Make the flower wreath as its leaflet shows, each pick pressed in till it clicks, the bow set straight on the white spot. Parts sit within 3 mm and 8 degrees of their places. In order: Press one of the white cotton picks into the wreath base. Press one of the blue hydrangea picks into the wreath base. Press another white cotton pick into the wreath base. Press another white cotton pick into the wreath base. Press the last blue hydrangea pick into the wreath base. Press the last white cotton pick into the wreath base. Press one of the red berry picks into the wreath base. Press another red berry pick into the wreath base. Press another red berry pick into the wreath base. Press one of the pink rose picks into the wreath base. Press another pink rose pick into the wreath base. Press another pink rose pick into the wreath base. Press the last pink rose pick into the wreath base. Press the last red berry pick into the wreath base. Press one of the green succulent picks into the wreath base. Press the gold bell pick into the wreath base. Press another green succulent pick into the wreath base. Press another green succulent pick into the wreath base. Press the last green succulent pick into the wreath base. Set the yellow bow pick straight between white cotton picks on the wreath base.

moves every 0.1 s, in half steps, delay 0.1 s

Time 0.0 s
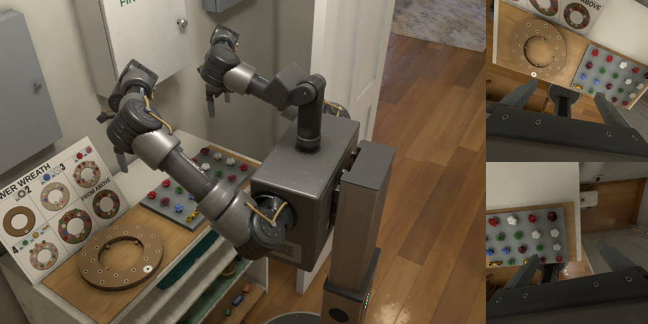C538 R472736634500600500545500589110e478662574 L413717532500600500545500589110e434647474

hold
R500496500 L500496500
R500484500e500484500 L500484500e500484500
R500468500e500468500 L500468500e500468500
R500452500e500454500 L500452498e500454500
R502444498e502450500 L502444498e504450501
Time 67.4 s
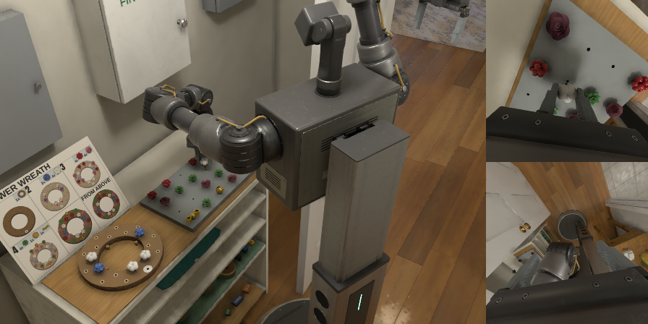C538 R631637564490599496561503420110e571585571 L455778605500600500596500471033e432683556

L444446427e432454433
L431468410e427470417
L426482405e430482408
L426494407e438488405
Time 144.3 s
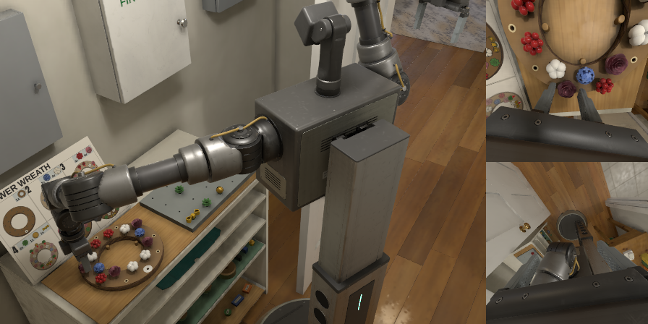C538 R631636563490599496561503420110e571585571 L371779486500600500560500420043e406677449

L568462563
L583478581
L586490586
L588498586
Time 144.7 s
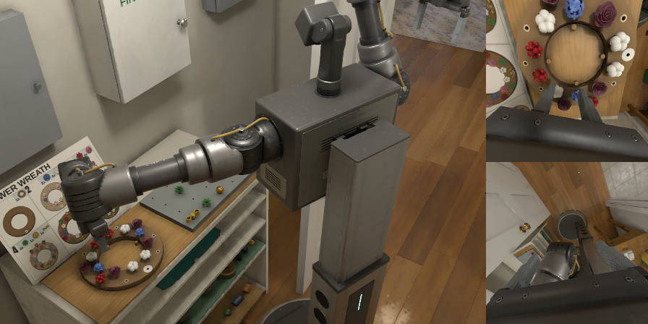C538 R631636563490599496560503420110e571585571 L384772499499600500560500420043e406676448

L589500584e477494561
L591500584e478492573
Re501500496 L589500584e478494583
L591502584
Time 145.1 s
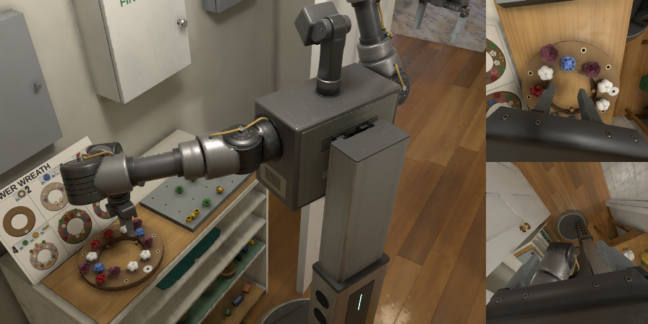C538 R631636563490599496561503420110e571585572 L402772515500600500560500420043e402675460

L588500586
L587500584
L587500584
L589500584e503502621
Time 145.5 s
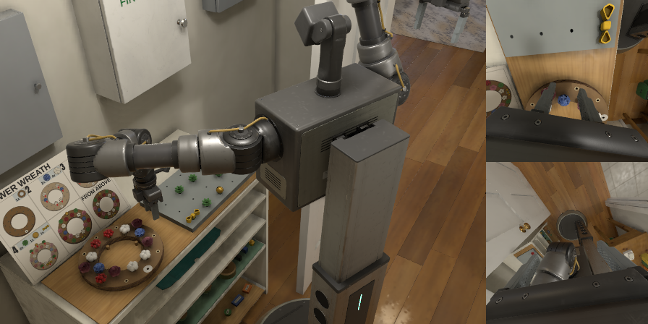C538 R631636563490599496560503420110e571585571 L419772532500600500560500420043e399675480

L587498584e512500625
L589498584e520502627
L589500584e529506625
L589500584e539506625
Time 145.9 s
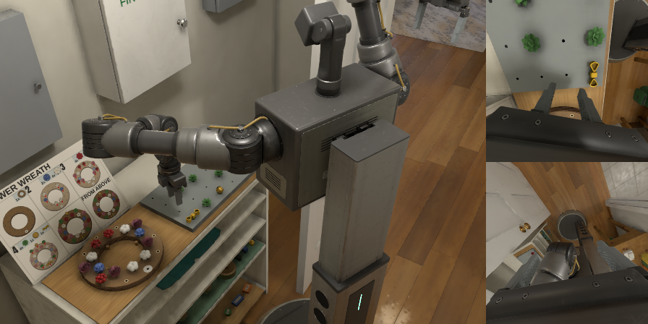C538 R631636563490599496560503420110e571585571 L437772549500600500560500420043e401676505

L587500584e546506620
L587500584e554506614
Re499500496 L587500584
L588498586
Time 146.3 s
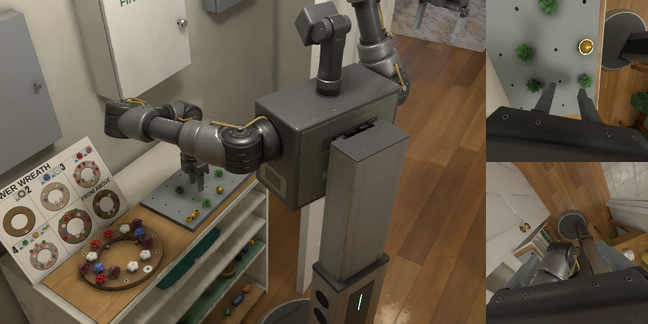C538 R631636563490599496561503420110e571585571 L454772566500600500560500420043e410677529

L589500584
L587500584
L587500582e585488590
L589502584e593480585
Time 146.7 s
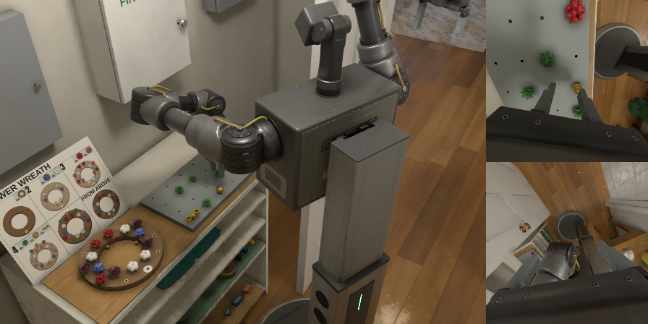C538 R631636563490599496561503420110e571585571 L471773583500600499560499420043e424679549

L587506584e596490577
L578512574e587510561
L564518563e576518547
L546522544
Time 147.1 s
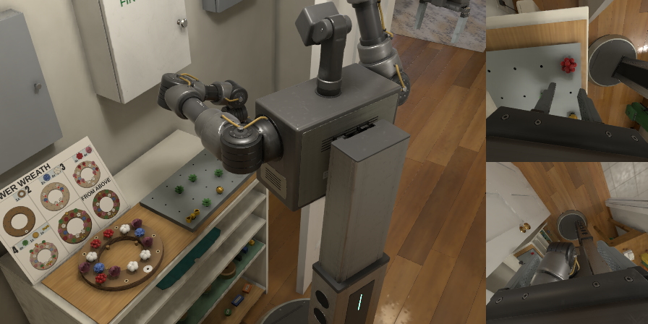C538 R632637564490599496561503420110e571585570 L488774599500600499560499420043e443678565

L527524526
L512518511
hold
L500502500
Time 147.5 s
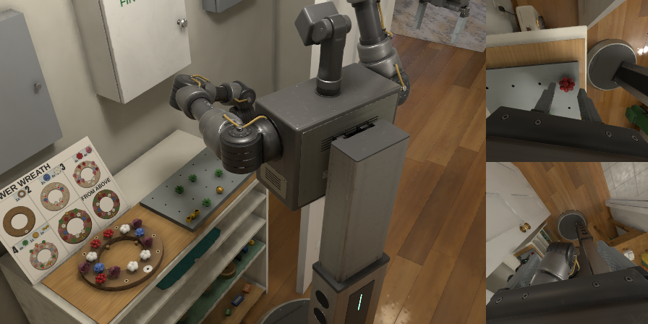C538 R631637564490599496561503420110e571585571 L493778604500600499560500420043e452681570

hold
hold
L498522500
L498542500
L500544498
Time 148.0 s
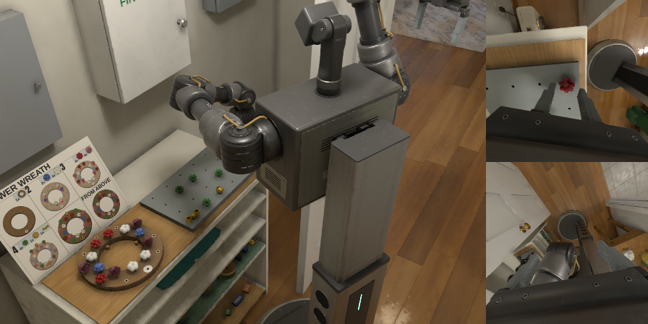C538 R631636563490599496561503420110e571585571 L493779604500600500560500420043e452682570

L500530500
L500514500
hold
hold
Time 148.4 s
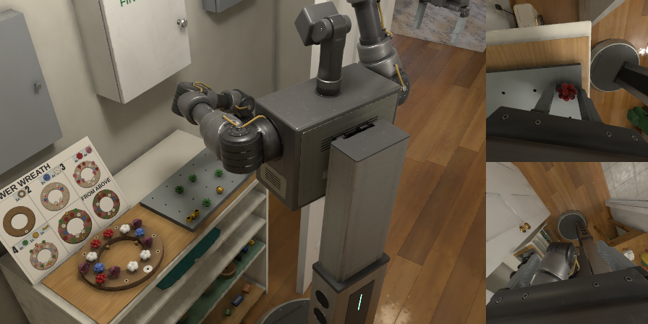C538 R631637563490599496561503420110e571585571 L493786604500600500560500420043e453687570

L500500500500500500460
L500500500500500500460
L500500500500500500460
L500500500500500500463
hold
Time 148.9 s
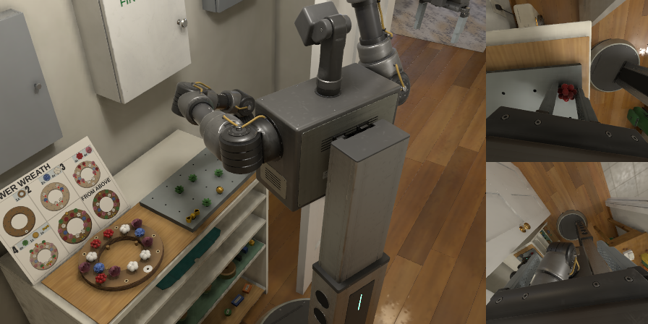C538 R631637563490599496561503420110e571585571 L493786604500600500560500420033e453687570

hold
L500496498
L500480498
L498462498
L490440490
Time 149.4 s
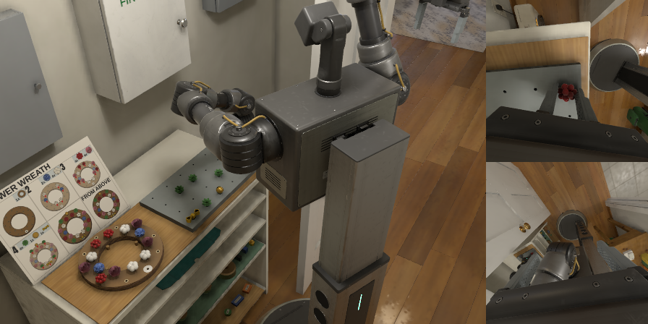C538 R631637564490599496561503420110e571585571 L493784604500600500560500420033e452687569

L478428477e464442486
L457430454
L438446434
L425466419
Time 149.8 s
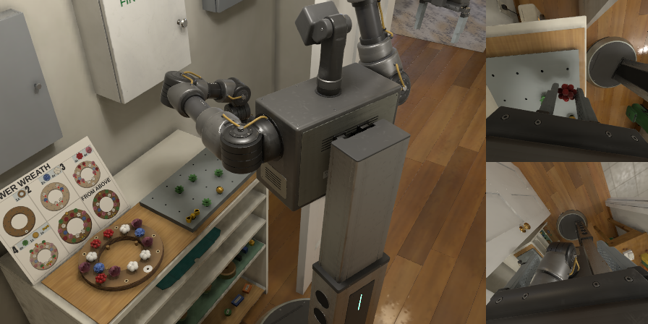C538 R632637564490599496561503420110e571585572 L487771598500600500560500420033e445677567

L422482414
L419494411e416488425
L420500414e420490422
L422500414e426494417
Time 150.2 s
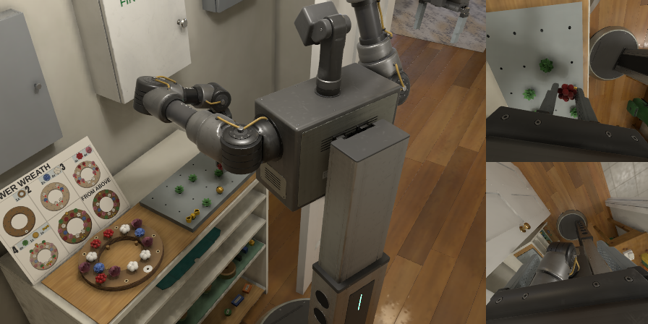C538 R631636563490599496560503420110e571585572 L472767581500600500560500420033e428673553

Re499500496 L420500412e427496409
L422500414e433496402
L420500414e438496397
L422500414e443496390
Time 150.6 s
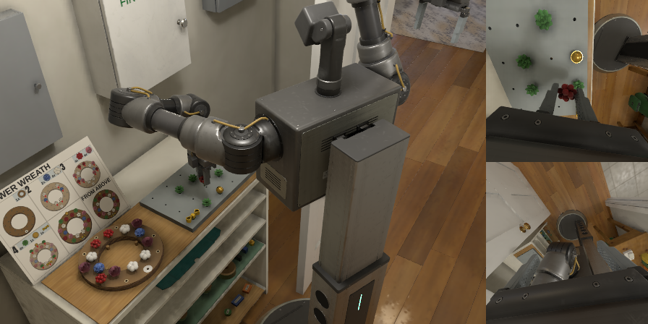C538 R631637564490599496560503420110e571585571 L456768563500600500560500420033e413672535

L420500414
L422500414
L422500414
L422502414
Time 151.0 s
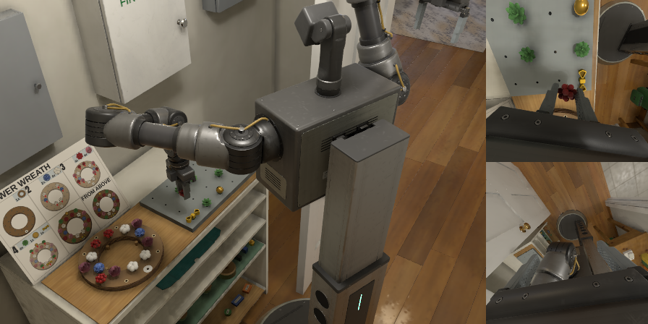C538 R631637563490599496560503420110e571585571 L440767546500600500560500420033e403671511

L420504414e483500368
L422512414e492504372
L425524419e500510382
L440538434
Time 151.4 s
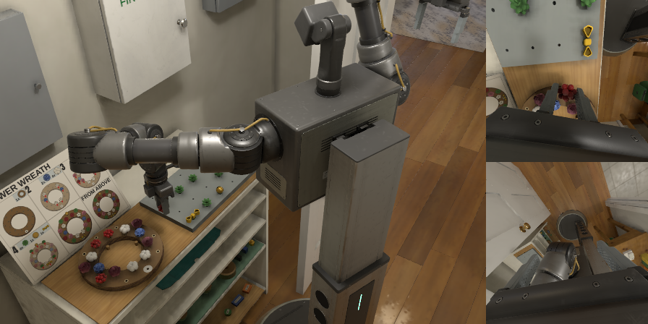C538 R631636563490599496561503420110e571585571 L425769529500600500560500420033e399672485

L457544452
L477542475
L492532490
L500518500
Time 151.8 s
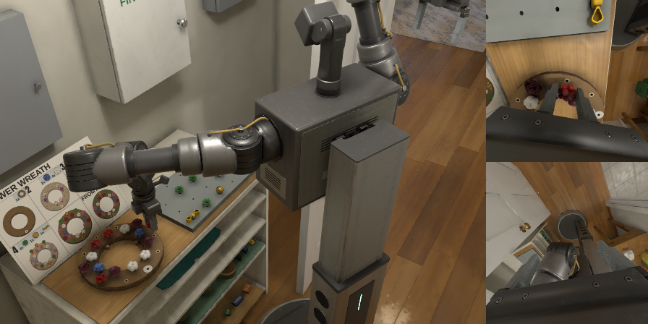C538 R631636563490599496561503420110e571585571 L417777520500600500560500420033e400676472

hold
hold
hold
hold
L500502500
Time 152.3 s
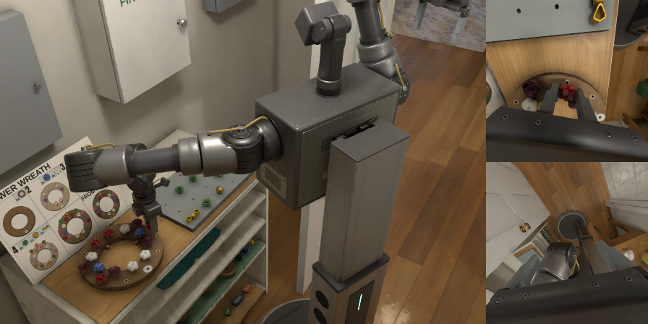C538 R631636563490599496561503420110e571585571 L417779520500600500560500420033e400677472

L500506500
L500510500
L500512498
L500512498
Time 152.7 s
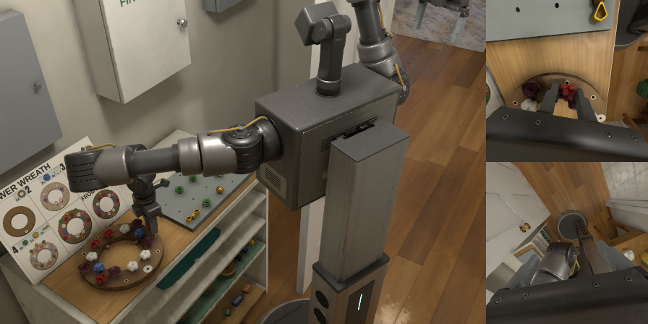C538 R631636563490599496561503420110e571585571 L417780520500600500560500420033e400677472

L500512500
L500512500
L500512500
L500512500
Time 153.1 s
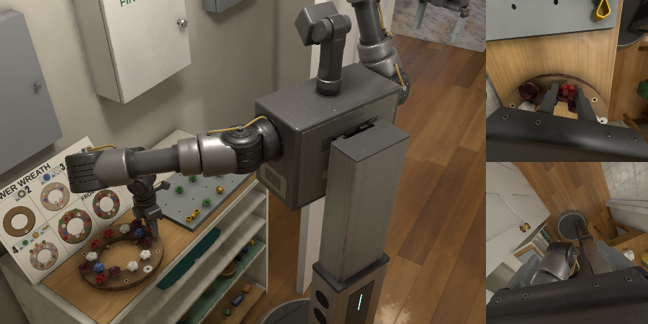C538 R631636563490599496561503420110e571585571 L417783520500600500560500420033e400679473

L500512500
L500512500
L500512500
L500510500
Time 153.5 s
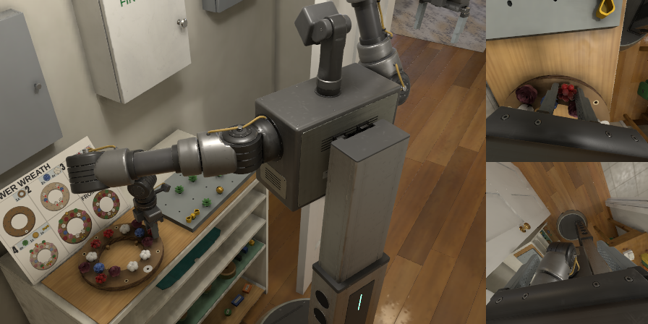C538 R631636563490599496561503420110e571585571 L417785520500600500560500420033e400680474

L500506500
hold
hold
L498500500
hold
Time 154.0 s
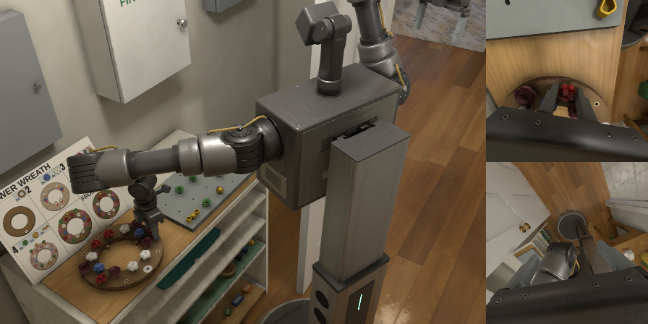C538 R631637563490599496561503420110e571585571 L417786520500600500560500420033e400680474

hold
hold
hold
L500500500
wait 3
L500500500500500500514
L500500500500500500510
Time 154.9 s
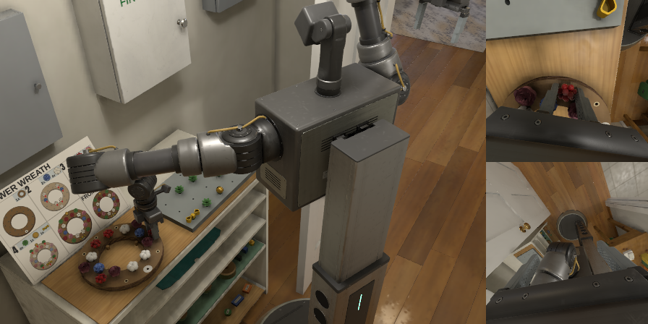C538 R631636563490599496561503420110e571585571 L417786520500600500560500420033e400680474

hold
hold
L500494500
L500480500
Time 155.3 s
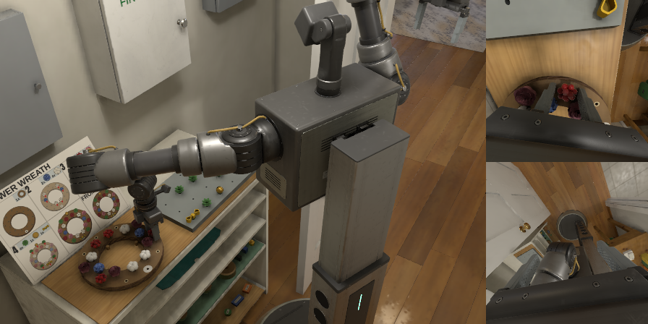C538 R631636563490599496561503420110e571585571 L417786520500600500560500420043e400680474

L505462503
L516446512
L533442527500502500500
L558454547500510500500
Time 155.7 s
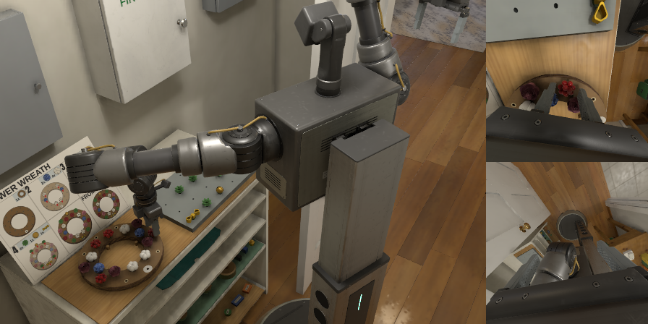C538 R631636563490599496561503420110e571585571 L418779521500600500560500420043e400678473

L577472563500518500500
L583486571498526500500e499492622
L585494573498532500500e508494635
L585498571500536500500e517498634
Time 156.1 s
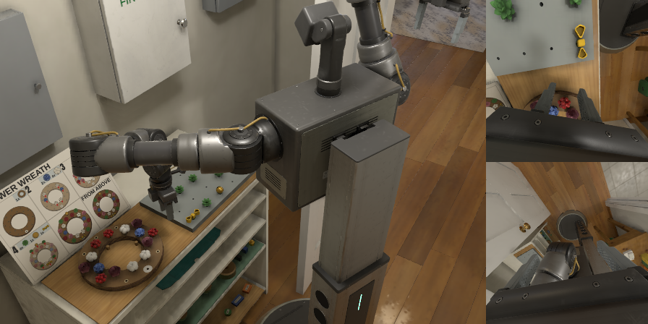C538 R631636563490599496561503420110e571585571 L431773532500600500551500414043e399676489

Re501500496 L586502569500536500500
L584506567500536500500
L580512566500536498500
L570520558500536498500
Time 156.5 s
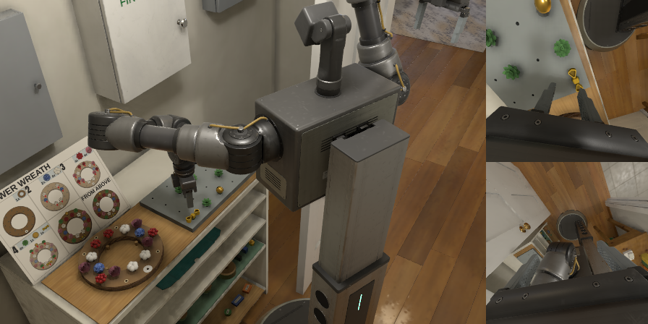C538 R631636563490599496560503420110e571585571 L448773546499600500529500404043e404676516

L551522541500532500500
L532522525500528500500
L516518512500520500500
L505510503
